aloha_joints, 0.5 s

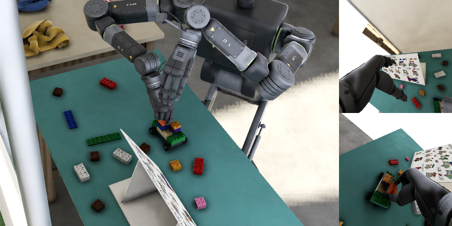R joints 76 64 -90 133 67 -47 15, 343 -133 94, -4 3 -100, 52 85 0, 15, tips 14 26 124, 15 67 125, 6 45 62, -11 43 56, -22 41 51. L joints 103 1 -60 82 56 -112 67, 500 -60 397, 0 0 -100, -100 0 0, 96, tips 15 12 123, 21 -106 124, 4 -106 125, -13 -107 122, -28 -104 102. Torso joints 259. Base. Camera 1529 339 1341, -68 -26 -69, -43 90 8
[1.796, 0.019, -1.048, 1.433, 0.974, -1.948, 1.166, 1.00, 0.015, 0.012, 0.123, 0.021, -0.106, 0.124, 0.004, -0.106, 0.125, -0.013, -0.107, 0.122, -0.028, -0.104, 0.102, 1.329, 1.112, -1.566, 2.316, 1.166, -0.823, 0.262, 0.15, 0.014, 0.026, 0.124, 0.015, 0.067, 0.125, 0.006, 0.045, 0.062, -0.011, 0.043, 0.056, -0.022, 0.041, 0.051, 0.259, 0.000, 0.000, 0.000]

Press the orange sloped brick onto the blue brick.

[1.797, 0.018, -1.049, 1.429, 0.973, -1.946, 1.164, 1.00, 0.015, 0.012, 0.123, 0.021, -0.106, 0.124, 0.004, -0.106, 0.125, -0.013, -0.107, 0.122, -0.028, -0.104, 0.102, 1.308, 1.110, -1.576, 2.302, 1.146, -0.806, 0.256, 0.00, 0.017, 0.047, 0.118, 0.018, 0.047, 0.119, 0.006, 0.045, 0.062, -0.011, 0.043, 0.055, -0.022, 0.041, 0.051, 0.258, 0.000, 0.000, 0.000]
